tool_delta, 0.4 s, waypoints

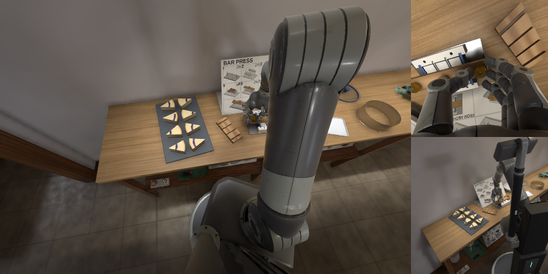R 262 669 485, 0 100 0, -98 0 22, 25, tips 0 -23 175, 30 18 176, 0 25 178, -30 18 176. Base. Camera 755, 0 88 47, 100 0 0

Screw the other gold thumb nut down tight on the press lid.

R500501500499500602485t500509497i500500500m500491497r500500500 B500500500
